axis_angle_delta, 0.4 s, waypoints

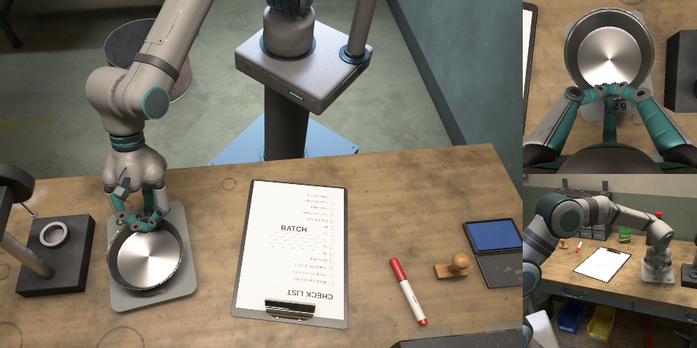R 716 166 955, 31 31 -90, 29 -93 -23, 0, tips 0 -8 177, 7 3 179, -11 6 178. Camera 850 589 1695, -42 -36 -83, -64 77 -1

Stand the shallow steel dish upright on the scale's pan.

position: 0.0 0.0 -0.5; rotation: -0.84 0.55 0.03 1.0; gripper: 3.6; thumb: 0.0 2.8 -2.0; index: -3.8 -2.2 -3.8; middle: 3.4 -1.7 -2.7
